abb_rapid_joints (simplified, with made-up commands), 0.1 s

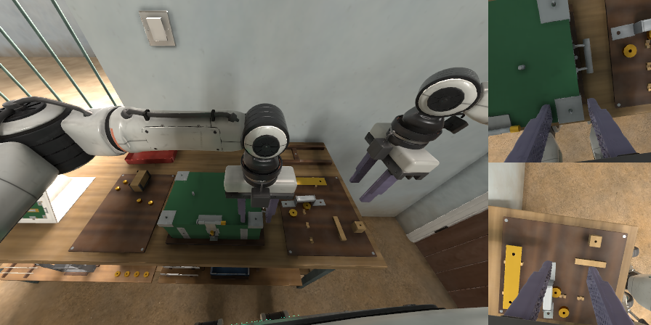R joints 120 75 -116 119 98 -89 139, 375 -350 952, 0 0 -100, -99 13 0, 52. L joints 91 4 -89 102 92 -91 91, 337 -57 924, -1 0 -100, -12 -99 0, 52. Torso joints 347. Base. Head -6 46. Camera 150 -8 1317, 69 -7 -72, -10 -99 0
T_ROB_R: MoveAbsJ [119.8,75.1,-115.8,118.9,97.8,-89.1,139.4], v10, fine, tool0;
T_ROB_R: g_MoveTo 51.5;
T_ROB_L: MoveAbsJ [91.2,4.1,-89.1,102.0,91.8,-90.7,91.1], v10, fine, tool0;
T_ROB_L: g_MoveTo 52.4;
Set_torso [346.9];
Set_base [0.0,0.0,0.0];
Set_head [-5.8,45.8];

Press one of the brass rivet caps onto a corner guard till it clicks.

T_ROB_L: MoveAbsJ [91.7,4.4,-88.4,102.1,92.4,-91.2,91.0], v30, fine, tool0;
Set_base [-0.2,0.0,0.0];
